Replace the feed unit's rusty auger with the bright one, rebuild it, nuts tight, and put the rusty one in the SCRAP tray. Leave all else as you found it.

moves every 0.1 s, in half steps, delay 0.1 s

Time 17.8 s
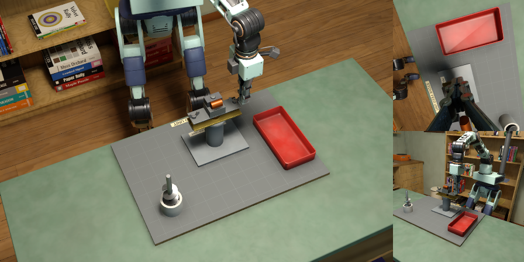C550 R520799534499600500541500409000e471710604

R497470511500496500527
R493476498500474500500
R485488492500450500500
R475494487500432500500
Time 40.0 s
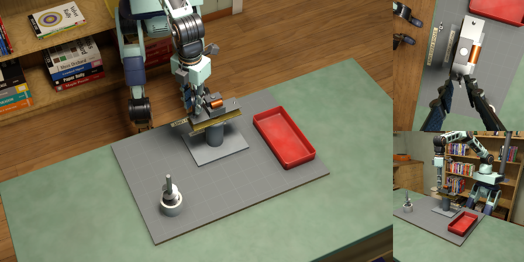C550 R483793520500600500581500441027e451710600

R499520499
R499534496
R500526497
R500510500
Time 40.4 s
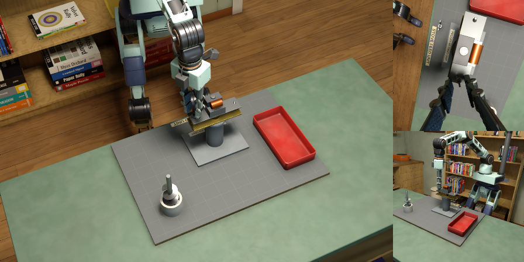C550 R483798519500600500581500441027e451712599

R500500500
R500500500500502500473
R500500500
hold
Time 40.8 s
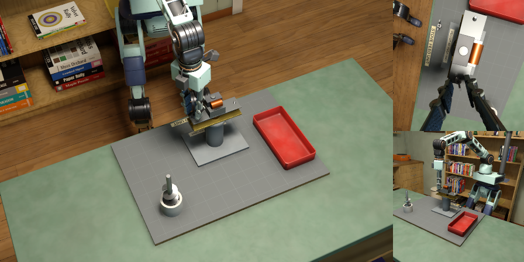C550 R483798519500600500580500440021e451712599

hold
hold
hold
hold
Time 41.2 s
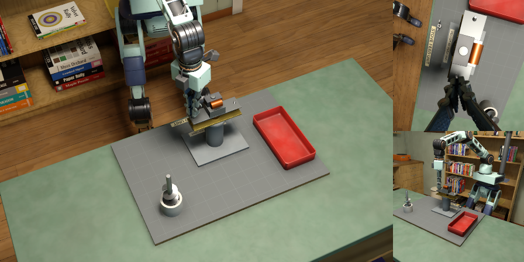C550 R483798519500600500580500440003e451712599

hold
hold
R500496500
R500494500
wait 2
R500494500499454499500
